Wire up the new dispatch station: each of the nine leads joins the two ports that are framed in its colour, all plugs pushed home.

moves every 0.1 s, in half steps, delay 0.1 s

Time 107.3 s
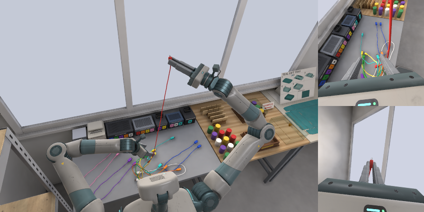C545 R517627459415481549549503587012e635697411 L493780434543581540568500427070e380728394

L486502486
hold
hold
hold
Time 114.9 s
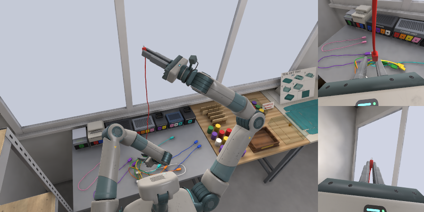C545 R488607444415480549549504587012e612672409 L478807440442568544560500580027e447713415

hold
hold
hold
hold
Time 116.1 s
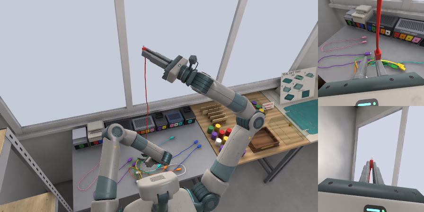C545 R488607444415480549549504587012e612672409 L478807440442568544560500580027e447713415

hold
hold
hold
L503494494
L508490491
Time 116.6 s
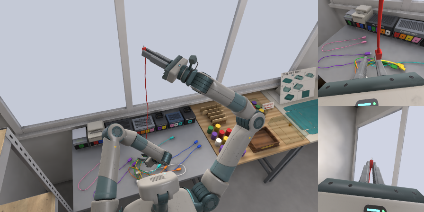C545 R488607444415480549549504587012e612672409 L478807440442568544560500580027e447713415

L514482486
L521472481
L533456471
L541442460498504498513
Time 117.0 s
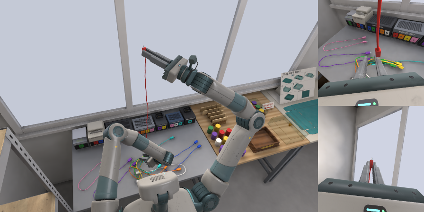C545 R488607444415480549549504587012e612672409 L482802437442568544560500580027e450710414

L536420445490518488500
R499498496500500498500 L517406434479532478500e416424466
R495498495 L472408437472542473500e352418451
L434422444470544473500e307440442
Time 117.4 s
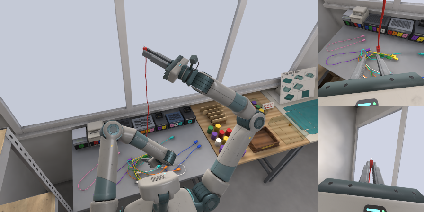C545 R488607444415480549549503587012e612672409 L487789428454576545570500571040e446702410

L407434450467544476500
L400438453465544478500
L410446459468538483500
L431458466476530486500
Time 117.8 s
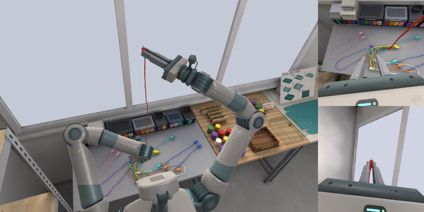C545 R487607444415480549549503587012e612672409 L469775419481591537589500546040e400695394

L457474477485518493500
L480488488492508497500
L495496495
hold
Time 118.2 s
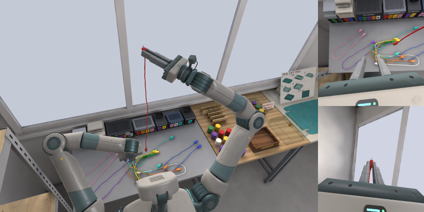C545 R488607443415480549549503587012e612672409 L464772416487594532592499539040e389697387

hold
L498498498
hold
R489500494
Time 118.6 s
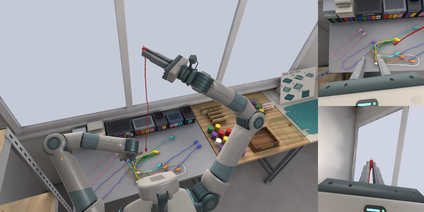C545 R488607444415480549549503587012e612672409 L464772416487594532592500539040e389697387

R473502491
R441504488
R404508482500498500500e436468506
R374510479500496498500e414462508
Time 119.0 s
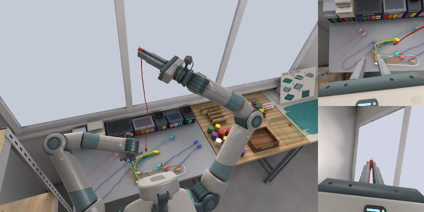C545 R481608443415480549549503587012e609670410 L464772416487594532592500539040e389697387

R356514474501492496500e399462512
R356526474499490494500e398470517
R364546475497488491500e405482523
R384574479494486487500e423496526
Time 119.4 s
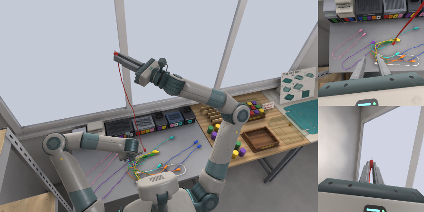C545 R453613438411484544544502590012e588663411 L463772416487594532592499539040e389697387

R406602482489484480500
R427624488482484475500
R443634489478486472500
R458640495476492472500e475520530
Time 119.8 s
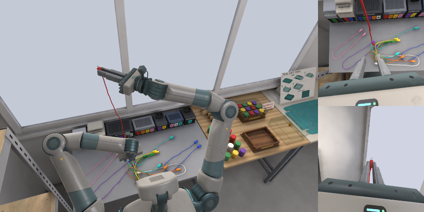C545 R439631436407498537537504593012e580664415 L464772416487594532592499539040e389697387

R473644504476496474500e483520528
R492644513474502473500e494522525
R512644524472506475500e504524527
R527642535470510475500e512526526
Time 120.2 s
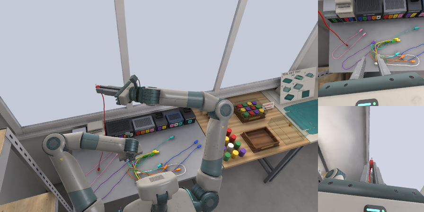C545 R434661438408522534537514592012e578668421 L464772416487594532592499539040e389697387

R536638540470512473500e514526527
R540638541470514473500e510528526
R540638541470516473500e504526525
R540638541470518473500e500526524
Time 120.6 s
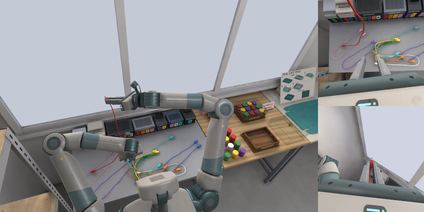C545 R440683445415540535546523586012e580672424 L464772416487594532592499539040e389697387

R540636541470518471500e494526525
R540636539472518471500e488526526
R540638541472518471500e483528528
R538636541474520471500e479528529
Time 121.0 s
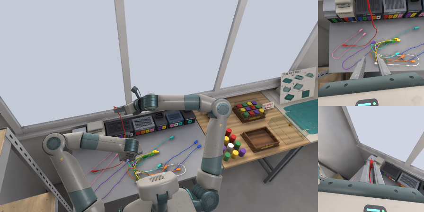C545 R448712454430563534562528573012e580677430 L464772416487594532592499539040e389697387

R538636541474520471500e475530530
R540636541477520470500e469530529
R540638541479522468500e463530528
R540636541479524466500e451528528
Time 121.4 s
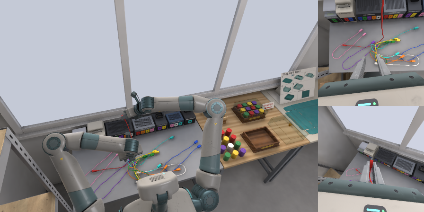C545 R455737462448579531575526561012e575682434 L464772416487594532592500539040e389697387

R540636541482528464500e437526526
R540636541484530465500e433528525
R538636541487528467500e435536528
R538634541490524472500e442546531
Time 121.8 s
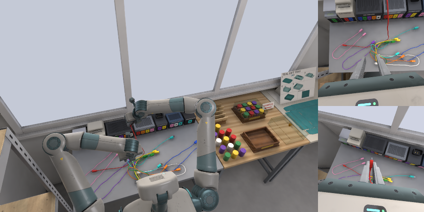C545 R461760470469591529588515546012e567686438 L464772416487594532592500539040e389697387

R540634541494520477500e452552533
R542636541497516481500e462558532
R539636543500512486500e470564534
R535636544502510490500e478572535
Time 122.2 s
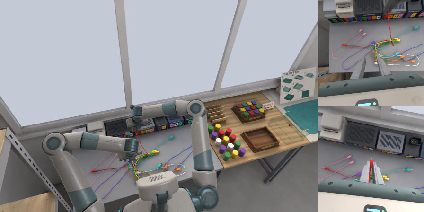C545 R468785478486595528594503534012e558694443 L464772416487594532592499539040e389697387

R531636546503508494500e482576534
R522634548e480582533
R510628552
R500606551
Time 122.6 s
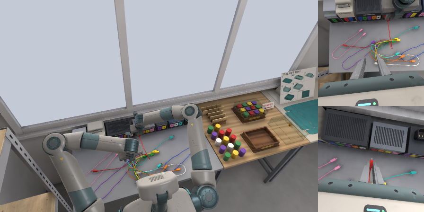C545 R473810487491595529595500530012e554707449 L464772416487594532592499539040e389697387

R495580540
R493550527
R495528515
R497514506
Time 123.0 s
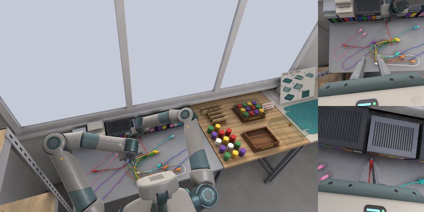C545 R472825494491595529595500530012e551720453 L464772416487594532592499539040e389697387

R500504502
hold
hold
hold
hold
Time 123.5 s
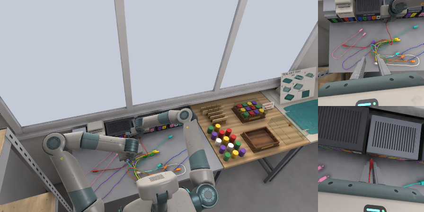C545 R471826495491595530595500530012e550722453 L464772416487594532592499539040e389697387

hold
R504498499
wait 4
R501496504502500500500
R501496508502502500500
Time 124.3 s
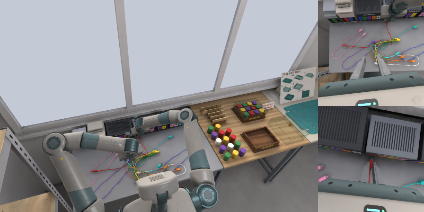C545 R472826495491595530595500530012e550722453 L464772416487594532592499539040e389697387

R498496514
R496498513
R495498519
R494498521
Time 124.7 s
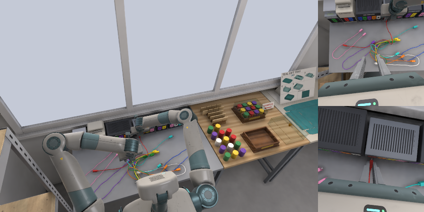C545 R471826498491595530596500529012e549723453 L464772416487594532592499539040e389697387

R494496521
R494498523
R494498525
R494498521
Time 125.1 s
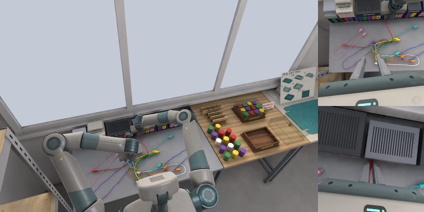C545 R471826500492595529596499529012e548725453 L464772415487594532592499539040e389697387

hold
hold
R498498512
R501498504
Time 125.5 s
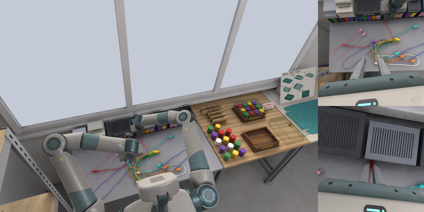C545 R471826500492595529596499529012e548725453 L464772415487594532592499539040e389697387

R502498498
R503498496
hold
R501498496
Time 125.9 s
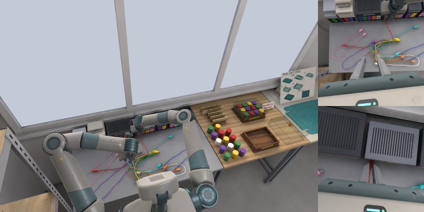C545 R471826500491595530596500529012e549724454 L463772416487594532592499539040e389697387

hold
hold
hold
hold
R503498496500500500510
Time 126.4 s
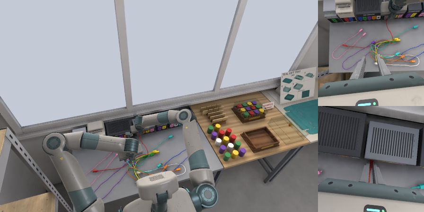C545 R471826500491595531596500529012e549724453 L464772416487594532592499539040e389697387

hold
hold
hold
R501490496
R501476492e499484496
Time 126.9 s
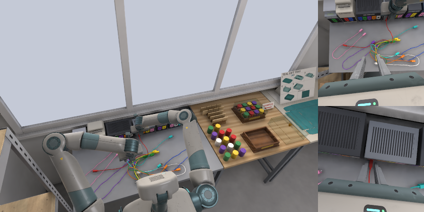C545 R471826499491595531596500529022e549723453 L464772416487594532592499539040e389697387

R507448483
R513418472
R530404454
R551406436
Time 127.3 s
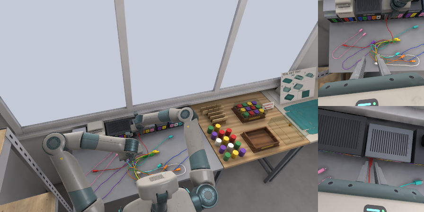C545 R472818497491595531596500529022e552717452 L464772416487594532592499539040e389697387

R570422422e577428474
R579438416e582436473
R571456425e571452475
R554470444e554470483
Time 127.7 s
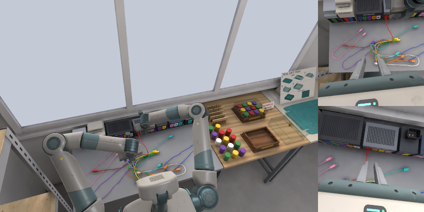C545 R485802483490594532596500529022e568701446 L464772416487594532592499539040e389697387

R532484465
R515492484
hold
hold
